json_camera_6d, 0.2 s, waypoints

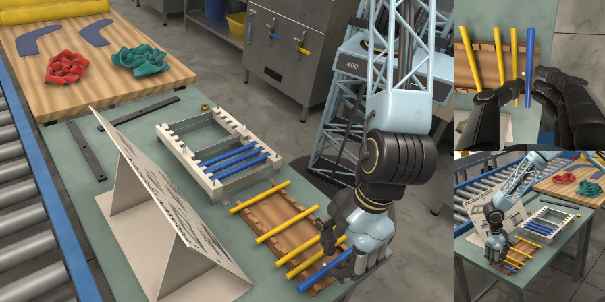R 229 216 684, -9 74 66, 56 59 -58, 17, tips 0 -21 176, 30 19 178, 0 19 178, -30 19 178. Base. Camera 1415, 5 -77 -63
{"arm": {"position": [0.229, 0.216, 0.684], "rotation": [0.825, -0.318, 0.468, 0.558, 0.590, -0.584], "gripper": 0.017, "thumb": [0.000, -0.021, 0.176], "index": [0.030, 0.019, 0.178], "middle": [0.000, 0.019, 0.178], "ring": [-0.030, 0.019, 0.178]}, "base": [0.000, 0.000, 0.000]}

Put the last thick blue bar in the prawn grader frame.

{"arm": {"position": [0.229, 0.219, 0.688], "rotation": [0.825, -0.315, 0.470, 0.559, 0.586, -0.587], "gripper": 0.016, "thumb": [0.000, -0.021, 0.176], "index": [0.030, 0.019, 0.178], "middle": [0.000, 0.019, 0.178], "ring": [-0.030, 0.019, 0.178]}, "base": [0.000, 0.000, 0.000]}
